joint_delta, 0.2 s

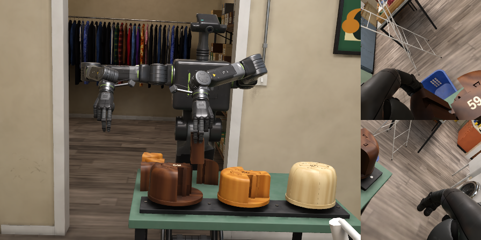R joints 100 89 -97 116 72 -60 32, 419 -420 263, 0 0 -100, 100 0 0, 70, tips 15 4 125, 24 89 126, 7 89 125, -9 40 66, -22 39 60. L joints 105 -3 -113 61 78 -63 71, 604 -69 273, 0 4 -100, -100 -1 0, 43, tips 15 -17 124, 24 -75 125, 6 -75 125, -10 -42 56, -22 -42 51. Torso joints 386. Base. Camera 2022 -219 623, -98 6 -20, 5 100 5

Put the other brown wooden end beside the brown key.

R500500500500500500500501t500500500i500500500r500499499l500500500 L492501502494503501497486t504457484i497523493m499522492r499501501l500500500 B500500500
